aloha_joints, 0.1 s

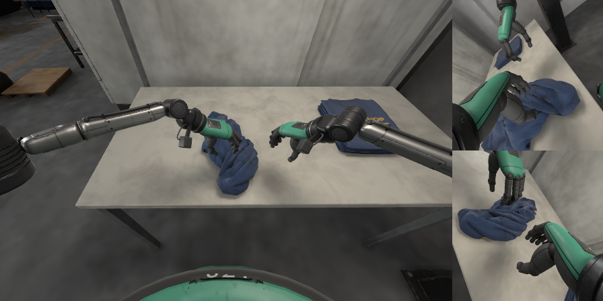R joints 47 65 -60 116 59 -48 15, 464 -181 149, 3 2 -100, 82 57 4, 57, tips 14 11 124, 21 83 125, 4 83 125, -12 84 122, -27 85 110. L joints 71 37 -87 89 100 -43 -41, 478 6 131, 2 -12 -99, -16 98 -12, 46, tips 15 -16 124, 21 -78 125, 4 -78 125, -12 -77 121, -28 -80 109. Torso joints 343. Base. Head 0 48. Camera 95 0 595, 64 0 -77, 0 -100 0
[1.235, 0.650, -1.511, 1.561, 1.754, -0.751, -0.723, 0.48, 0.015, -0.016, 0.124, 0.021, -0.078, 0.125, 0.004, -0.078, 0.125, -0.012, -0.077, 0.121, -0.028, -0.080, 0.109, 0.820, 1.132, -1.055, 2.016, 1.026, -0.845, 0.268, 0.60, 0.014, 0.011, 0.124, 0.021, 0.083, 0.125, 0.004, 0.083, 0.125, -0.012, 0.084, 0.122, -0.027, 0.085, 0.110, 0.343, 0.000, 0.000, 0.000, 0.001, 0.838]

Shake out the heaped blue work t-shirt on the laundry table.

[1.237, 0.492, -1.474, 1.335, 1.849, -0.913, -0.965, 0.49, 0.015, -0.016, 0.124, 0.021, -0.078, 0.125, 0.004, -0.078, 0.125, -0.012, -0.077, 0.121, -0.028, -0.080, 0.109, 0.831, 1.134, -1.060, 2.004, 1.091, -0.845, 0.172, 0.60, 0.015, 0.010, 0.124, 0.021, 0.082, 0.126, 0.004, 0.083, 0.125, -0.012, 0.084, 0.122, -0.027, 0.085, 0.110, 0.343, 0.000, 0.000, 0.000, 0.001, 0.838]
